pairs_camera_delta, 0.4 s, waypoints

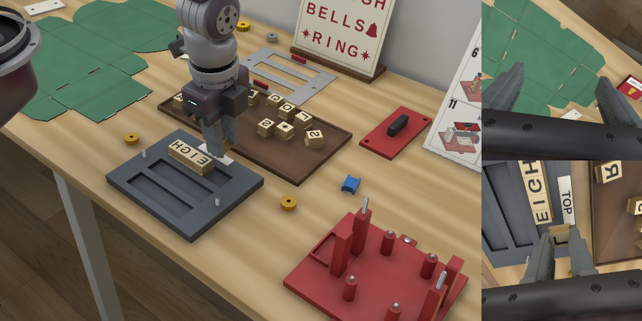R -29 -29 827, 5 71 70, 64 -56 53, 23. L -500 -354 930, 1 75 66, -95 -19 23, 94. Base. Camera 1396, -1 -75 -66

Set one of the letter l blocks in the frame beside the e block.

R: position x=-10 y=+28 z=-3 rotation rx=+2.0 ry=+2.7 rz=-0.1 grip=-23 | L: position x=+0 y=+0 z=+0 rotation rx=+0.1 ry=+0.0 rz=+0.0 | base forward=+0 left=+0 turn_left=+0.0
